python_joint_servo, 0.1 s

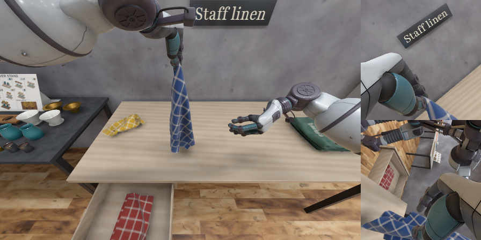R joints 69 70 -45 108 142 -75 -146, 591 -240 1099, 42 75 -50, -87 49 1, 32, tips 21 32 154, 30 84 155, 6 84 155. L joints 127 43 -76 127 54 -81 72, 654 15 1340, 41 -10 -91, -88 23 -42, 0, tips 22 -49 153, 30 -62 155, 10 -59 153. Torso joints 484. Base. Head 0 40. Camera 198 0 1457, 76 0 -64, 0 -100 0
right.servo_j([1.211, 1.229, -0.792, 1.885, 2.472, -1.310, -2.542])
right.gripper.move(0.032)
right.move_thumb(0.021, 0.032, 0.154)
right.move_index(0.030, 0.084, 0.155)
right.move_middle(0.006, 0.084, 0.155)
left.servo_j([2.213, 0.751, -1.334, 2.221, 0.946, -1.422, 1.251])
left.gripper.move(0.000)
left.move_thumb(0.022, -0.049, 0.153)
left.move_index(0.030, -0.062, 0.155)
left.move_middle(0.010, -0.059, 0.153)
torso.move(0.484)
base.move(0.000, 0.000, 0.000)
head.move(0.001, 0.701)

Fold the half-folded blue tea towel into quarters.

right.servo_j([1.207, 1.231, -0.793, 1.883, 2.484, -1.300, -2.522])
right.move_thumb(0.022, 0.032, 0.154)
right.move_middle(0.006, 0.084, 0.154)
left.servo_j([2.206, 0.763, -1.328, 2.221, 0.955, -1.394, 1.225])
left.move_thumb(0.027, -0.089, 0.134)
left.move_index(0.028, -0.035, 0.141)
left.move_middle(0.007, -0.048, 0.148)
head.move(0.003, 0.700)
